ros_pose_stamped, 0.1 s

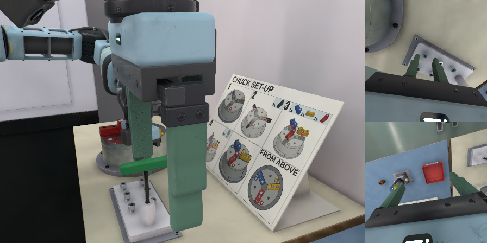R 312 -388 300, 0 0 -100, 0 100 0, 110. L 392 65 71, 0 0 -100, 28 -96 0, 32. Base. Camera 255 -598 413, 34 89 -31, 93 -36 -2
right_pose: {position: {x: 0.3121, y: -0.3876, z: 0.2999}, orientation: {x: 0.000, y: 1.000, z: 0.000, w: 0.000}}
right_gripper: {position: 0.1100}
left_pose: {position: {x: 0.3921, y: 0.0654, z: 0.0713}, orientation: {x: 0.990, y: 0.140, z: 0.001, w: 0.002}}
left_gripper: {position: 0.0320}
base: {forward: 0.0000, left: 0.0000, turn_left: 0.000}

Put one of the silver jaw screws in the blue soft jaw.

left_pose: {position: {x: 0.3914, y: 0.0660, z: 0.0689}, orientation: {x: 0.990, y: 0.139, z: 0.001, w: 0.002}}
base: {forward: 0.0000, left: 0.0001, turn_left: 0.000}
